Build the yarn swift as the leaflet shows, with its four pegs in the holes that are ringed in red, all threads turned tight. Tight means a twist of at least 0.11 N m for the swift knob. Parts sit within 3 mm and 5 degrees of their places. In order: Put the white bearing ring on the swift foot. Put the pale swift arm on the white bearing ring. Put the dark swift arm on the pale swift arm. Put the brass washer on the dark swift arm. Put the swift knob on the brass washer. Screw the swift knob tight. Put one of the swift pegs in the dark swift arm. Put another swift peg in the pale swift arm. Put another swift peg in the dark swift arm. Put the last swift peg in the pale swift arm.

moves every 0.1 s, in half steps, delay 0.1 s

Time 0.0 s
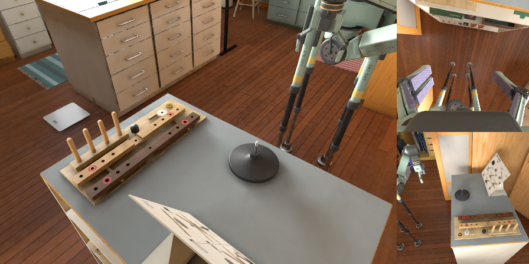C542 R595607463500600500415500553120e678579447

hold
B501499500
B502496501
B504493503
B506489504
B508485505
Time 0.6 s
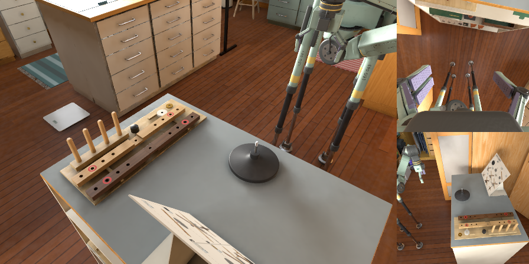C542 R594607463500600500415500553120e677579447

B509481507
B511478508
B513475509
B515472509
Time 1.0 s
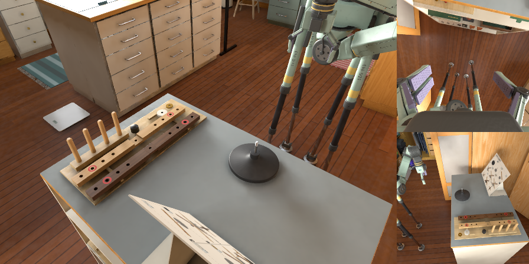C542 R587607462500600500414500551120e670579448

B517469511
B518467512
B519464513
B520462513
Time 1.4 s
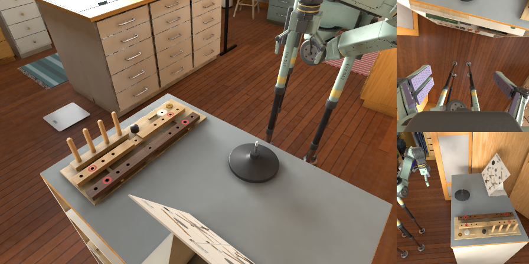C542 R577607460500600500413500549120e659579449

B521460514
B522459514
B522458514
B522457515
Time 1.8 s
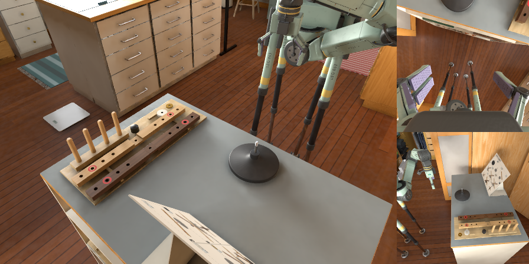C542 R560607458500600500411500545120e644579450

B523456516
B524456516
B524456515
B524456515
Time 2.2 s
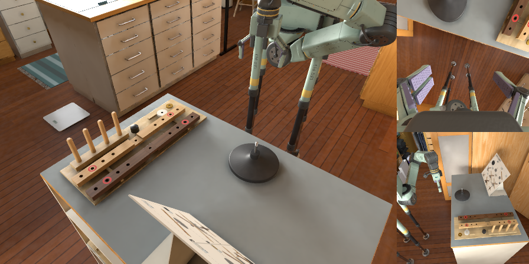C542 R546607455500600500409500541120e628579451

B523457515
B522459515
B521459514
B520462513
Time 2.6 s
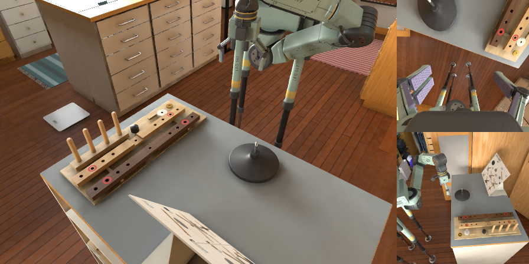C542 R527607449500600500407500536120e611579450

B520463513
B519465513
B517467511
B515470510
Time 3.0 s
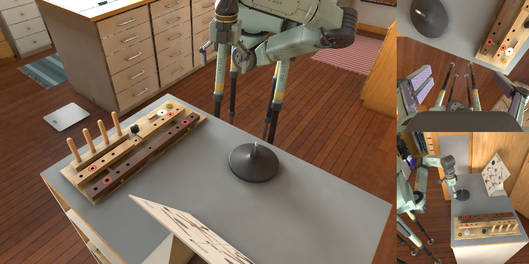C542 R513607445500600500405500532120e597579449

B514473510
B513476509
B511480507
B509483506
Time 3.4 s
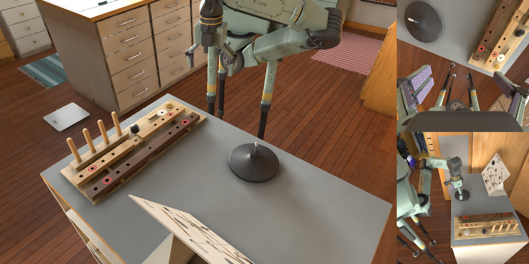C542 R503607441500600500405500530120e587579448

B507486505
B505490503
B503494502
B502497501
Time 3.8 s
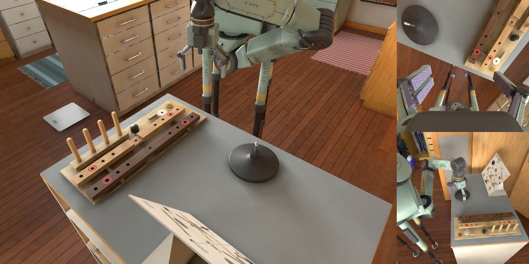C542 R498607439500600500404500528120e582579447

hold
hold
hold
R491510506500490500500
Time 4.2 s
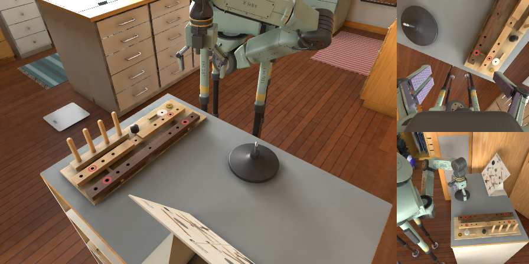C542 R497607439500600500404500528120e581579447

R478522512500478500460
R465538523500462500460e483490494
R453550530500450500460e472500473
R446556534500444500460e462506460
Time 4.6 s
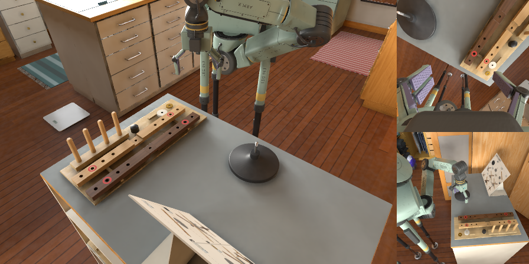C542 R493612442501600500401500512116e579577447

R442558537499440502460e452512452
R442560537501440503460e446516447
R442562537501438503465e439518446
R442562537501440503500e432522446
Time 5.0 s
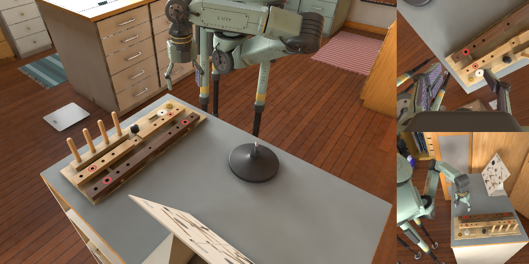C542 R481625450501600500405501468083e569579437

R442562537502440501500e427526447
R442564537500438500500e418530449
R441566539499438502500e413536451
R445568536501442503500e412548452
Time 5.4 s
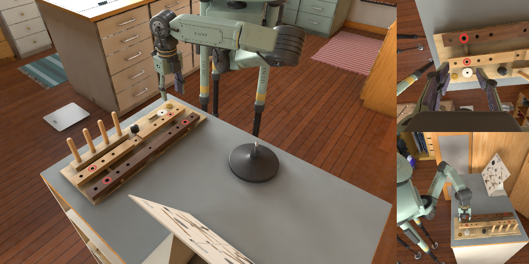C542 R468639458501600500430501429057e552583426

R452566531501450503500e419558457
R466554521501466503500e440558467
R480542513499480502500e465538481
R492522505500492500500
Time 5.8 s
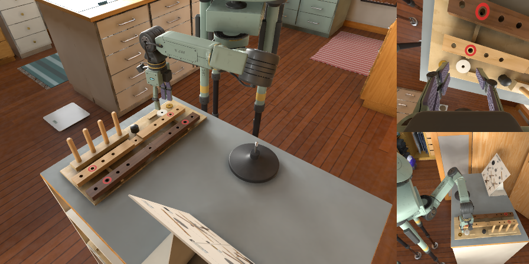C542 R458653464500600500460500408057e535594417

hold
R500500500
hold
R500502500
R498514499
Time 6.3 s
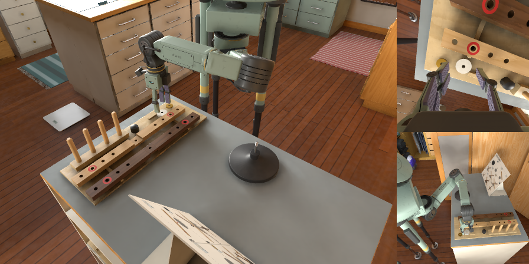C542 R457655465501600500463500407057e533596416

R499528497
R499534497
R501530498
R500516500
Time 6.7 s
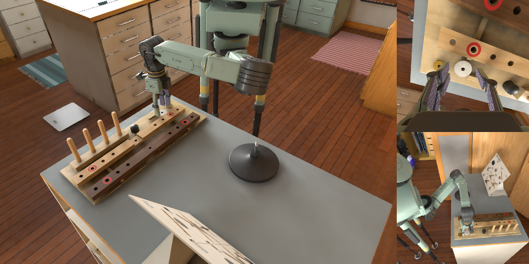C542 R457661464501600500463500407057e533598415

R500504500499500502500
hold
R500500500500500500475
hold
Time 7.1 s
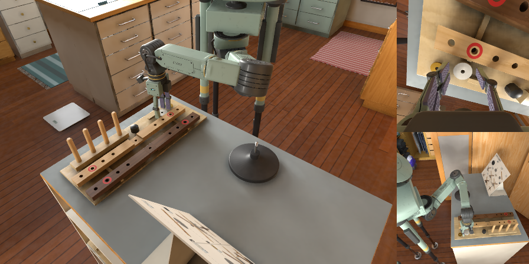C542 R457663464500600500463500407057e533599415

hold
hold
hold
hold
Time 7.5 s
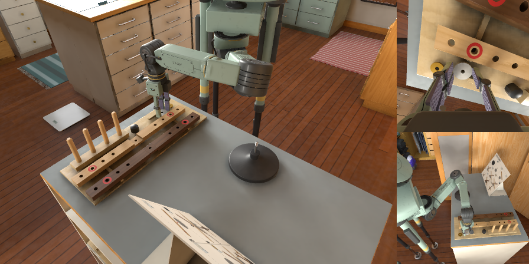C542 R457663464500600500463500407040e533599415

hold
hold
R500500500500500500490
hold
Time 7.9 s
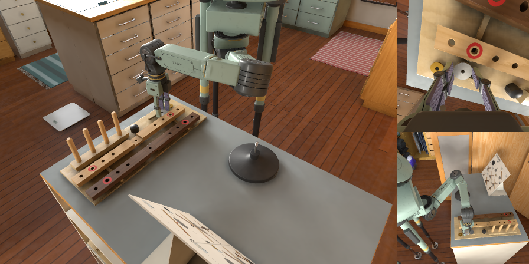C542 R457663464500600500463500407039e533599415

hold
hold
hold
R500482500
R501464498
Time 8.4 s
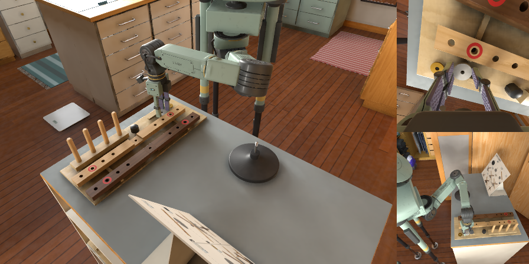C542 R457663464500600500463500407039e533599415

R510454492500498500500
R523452482500496500500
R548454461500496500500
R570456440500494500500
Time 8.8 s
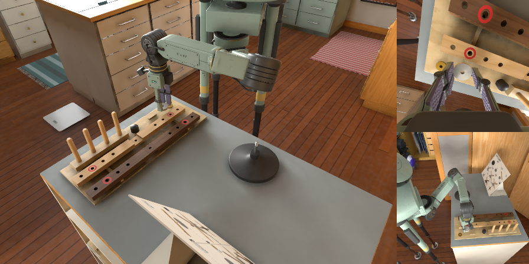C542 R461652462499600500465500406039e538596417

R584462430501492498500
R589466426501492498500
R590474427499492497500e615510550
R594476422499490497500e610502561
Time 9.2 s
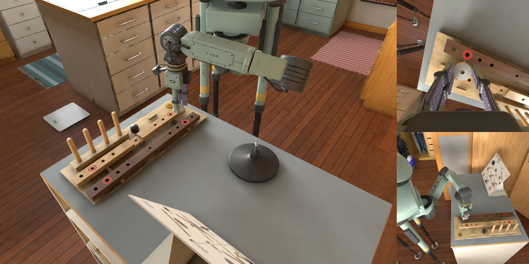C542 R476645448499600501469500405039e562601422

R592478423498490499500e601492572
R592482423498492499500e592486579
R592484423499492497500e576474583
R594484422499492497500e563492570
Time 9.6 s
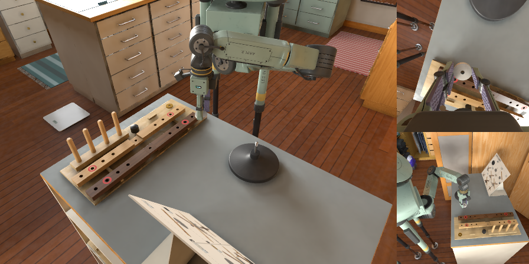C542 R499639430499600500476500403039e585600437

R592484423498492499500e550490567
R594486422498490499500e540486560
R594488422498490499500e530500542
R592492423498492499500e523508531
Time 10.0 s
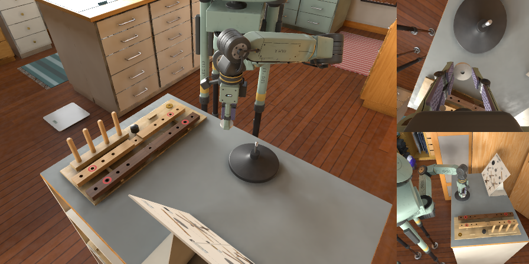C542 R519636413499600501483500401039e597598452

R583500431499492497500e515486533
R573504439499492497500e509482527
R549512460e506496513
R525518478e506506506
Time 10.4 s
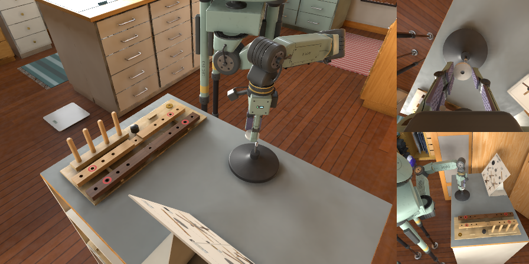C542 R536636399499600501489501401039e600597459

R508514491e503506502
R502504497e503506499
Re499502497
hold
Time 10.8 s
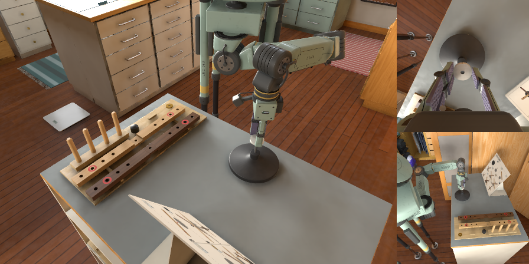C542 R538638397500600500489500401039e601598459

hold
R501500503
R502502504
R503502502
R502502501
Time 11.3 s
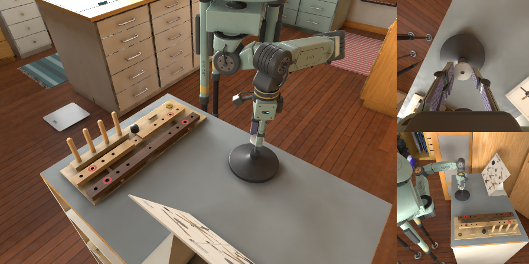C542 R539638398500600500489500401039e601598459

R500506500
R500510500
R500512500
R500512500
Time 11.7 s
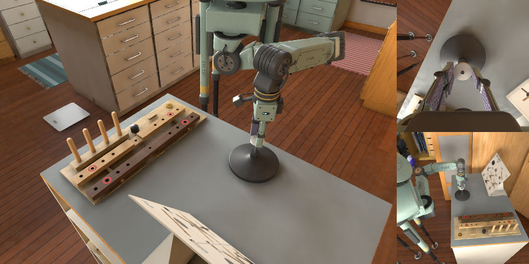C542 R539639398500600500489500401039e602599460

R500510500
R500510500
R500512500
R500512500
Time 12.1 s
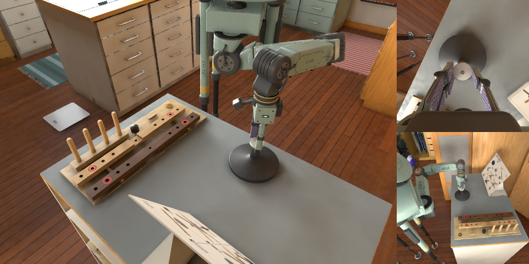C542 R539641398500600500489500401039e602600459

R500510500
R500510500
R500512500
R500512500
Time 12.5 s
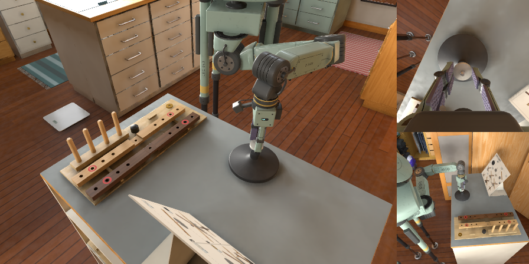C542 R539644398500600500489500401039e602601459

R500512500
R500510500
R500510500
R500512500
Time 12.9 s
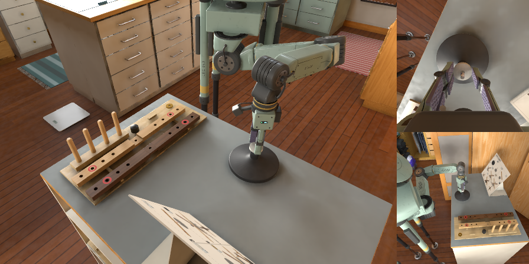C542 R539647398500600500489500401039e603602459

R500512500
R500510500
R500510500
R500510500
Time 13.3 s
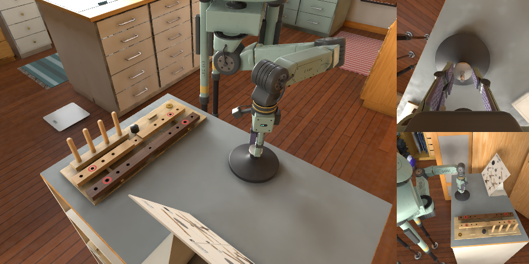C542 R539649398500600500489500401039e603604459

R500508500500500500513
hold
hold
hold
